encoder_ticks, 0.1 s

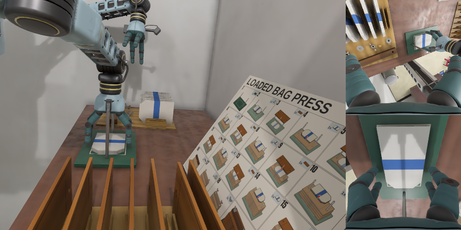R joints 86 -2 -111 80 89 -69 78, 408 79 48, 0 0 -100, 100 7 0, 102, tips 19 -59 131, 19 59 131, -19 59 131, -19 -58 131. L joints 74 76 -60 94 -71 100 -75, 448 358 266, -4 -38 -93, -9 -92 38, 112, tips 19 93 114, 19 -94 114, -19 -94 113, -19 94 114. Torso joints 740. Base. Camera 517 -639 333, 10 96 -27, 99 -7 10
3024,2027,789,2957,3064,1262,2941,102,19,-59,131,19,59,131,-19,59,131,-19,-58,131,2888,2907,1368,3112,1238,3181,1198,112,19,93,114,19,-94,114,-19,-94,113,-19,94,114,740,0,0,2048

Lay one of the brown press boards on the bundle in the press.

3031,2030,795,2962,3068,1256,2941,88,19,-46,131,19,47,131,-19,48,131,-19,-47,131,2888,2907,1368,3112,1238,3181,1198,112,19,80,123,19,-81,122,-19,-81,121,-19,81,122,740,0,0,2048
